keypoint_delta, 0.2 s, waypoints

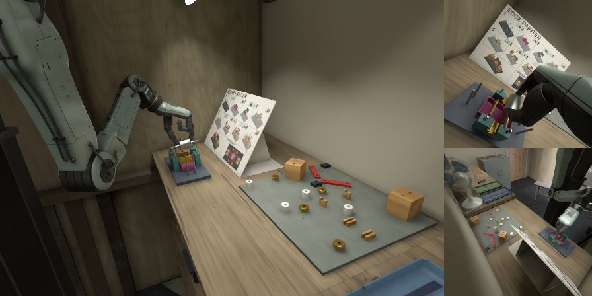R -169 314 923, 11 99 4, 92 -12 38, 23, tips 19 27 148, 20 84 150, 8 54 76, -13 52 67. Base. Camera 1277, -2 37 93, 100 7 0

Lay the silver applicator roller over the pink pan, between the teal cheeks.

R496523507508498504479503493t503528492i505470491m500500500r500500500 B500500500
